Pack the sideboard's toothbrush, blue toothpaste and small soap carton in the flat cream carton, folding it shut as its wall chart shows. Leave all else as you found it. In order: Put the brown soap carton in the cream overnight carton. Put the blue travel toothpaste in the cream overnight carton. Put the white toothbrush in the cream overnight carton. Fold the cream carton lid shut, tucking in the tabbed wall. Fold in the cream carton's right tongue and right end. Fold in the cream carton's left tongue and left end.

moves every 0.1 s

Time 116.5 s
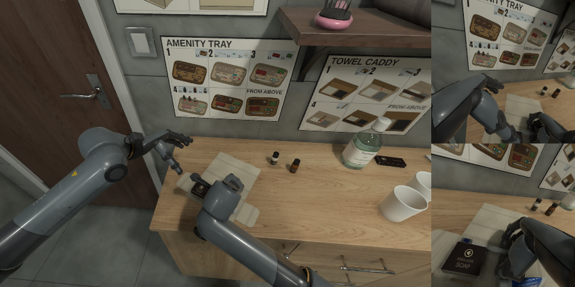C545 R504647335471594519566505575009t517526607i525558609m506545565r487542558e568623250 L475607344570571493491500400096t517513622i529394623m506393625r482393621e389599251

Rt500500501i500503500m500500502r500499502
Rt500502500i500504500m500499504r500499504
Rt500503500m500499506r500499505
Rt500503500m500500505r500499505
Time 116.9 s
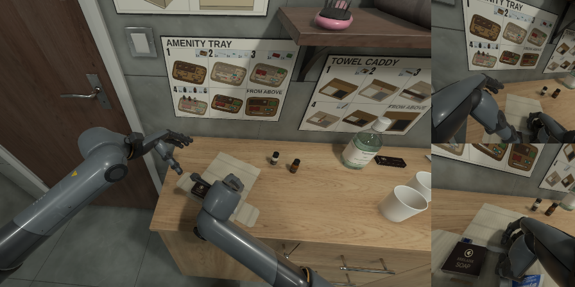C545 R504647335471594519566505575008t517528607i525562609m506544570r487541563e568623250 L475607344570571493491500400096t517513622i529394623m506393625r482393621e389600251

Rt500502500m500500505r500499504
Rt500502500
Rt500501500r500500502
Rm500500501
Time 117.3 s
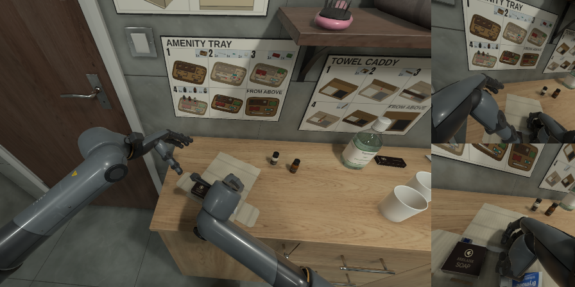C545 R504647335471594519566505575006t517530608i525562609m506544574r487540566e568623250 L475607344570571493491500400096t517513622i529394623m506393625r482393621e389600251

hold
R500494500 L506503503500502503500t500496501i500504501m500505500r500505500
R500481499e500498506 L519508509500506508500t500490502i499510501m500511500r501511500
R499470498501499498500 L531513515500509513500t500490501i499511501m500512500r501512500
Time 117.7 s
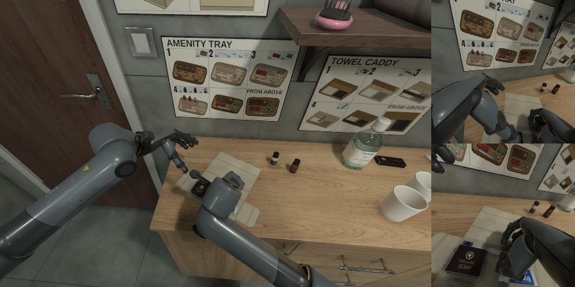C545 R504642335471594519566505575006t517530608i525562609m506544575r487540567e568623251 L481609347564576489485499401088t517506624i528402625m506401625r483401621e390599257

R497468496503499494500 L536516519499510515500t500488500i499512500m500512500r501512500
R493469493506500491500 L537516519499511516500t500489500i499512500m500512500r501512500
R488471488508500487500 L536516518500511516500t500488500i499511500m500512500r501512500
R487478486510499484500 L537516517500511516500t500486500i499512500m500512500r501512500
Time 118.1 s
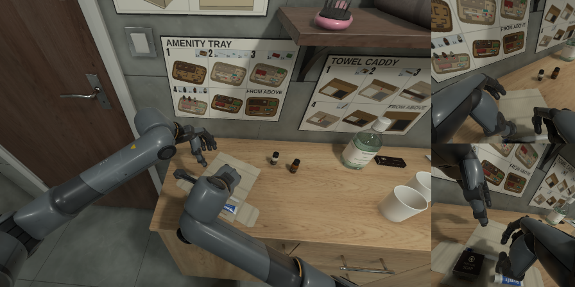C545 R501629331486595528565487575006t517530608i525562609m506544575r487540567e564622256 L496617354542588479470492405059t517492624i527416625m506416625r484416621e400597279

R488488486510499484500 L538516518500511516500t500488500i499512500m500512500r501512500
R489496487509499484500e494495514 L538516518500511516500t500489500i499506500m500507500r500505500
R489499487510499484500e493495514 L538517518500511516500t500498500i500505500m500505500r500505500
R488501487510499484500e491496510 L538517518500510515500t500498500m500503500r500503500
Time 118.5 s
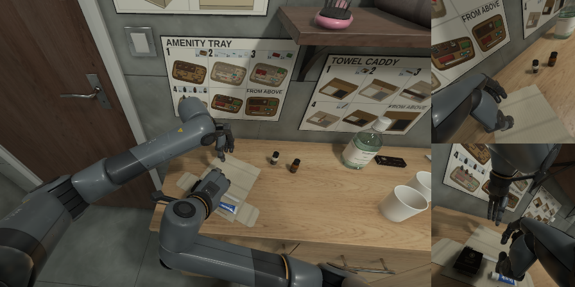C545 R497626325508590543557461572006t517530608i525562609m506544575r487540567e561619262 L511625361516595473458482411039t517482624i526426625m506426625r485425621e418593297

R488503486509500484500e486500500 L538517518500510515500m500501500
R488507486509500484500e484504492 L535515516501510514500t500490498i500506499m500503499
R488515486510499484500e486506488 L529512513501508512500t499500500i500501500m500501500
R489521487510499485500e488506487 L520508509501506508500t500493499i500504499m500503499
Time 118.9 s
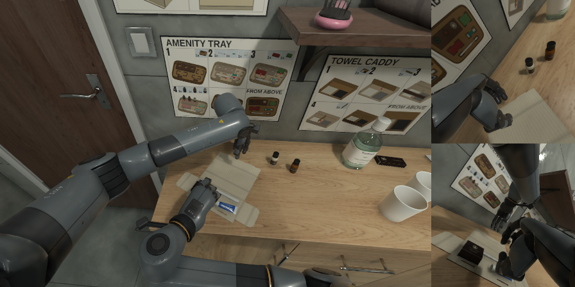C545 R492630320528579555545438565006t517530608i525562609m506544575r487540567e555620260 L524631368493596472451473417032t517477623i526430625m506428624r485427621e439586308

R490523488508499486500e488506486 L509504504t500503501i500498501m500499501
R492519491506499490500e490505487 L502501501i500498500m500499500
R496510495
R499502498500500499500
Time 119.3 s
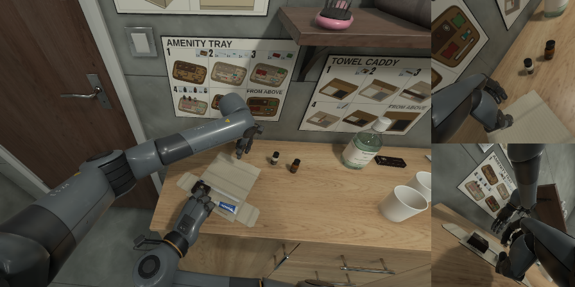C545 R490636317537570561537429560006t517530608i525562609m506544575r487540567e551622256 L526631368492596473450473418035t517479624i526428625m506427624r485427621e443584309

R501500500
hold
Rt502501501i500503502m500500501
Rt521512503i501515509m500502515r500499505
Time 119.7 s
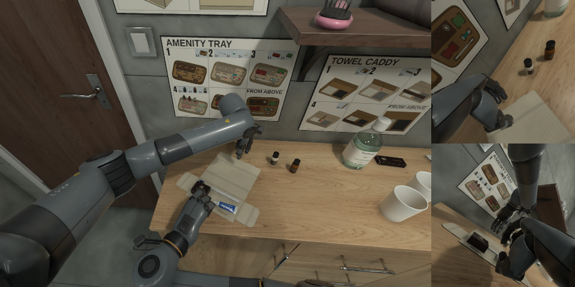C545 R490636317537571560536429561006t519531608i525564610m506544576r487540567e551622256 L526631368492596473450473418035t517479624i526428624m506427624r485427621e443585309

Rt540529497i504547507m500525542r500504527
Rt545545483i507567492m500575544r497542551
Rt526554470i506560479m500604510r492594532
Rt499548469m500582483r491596501
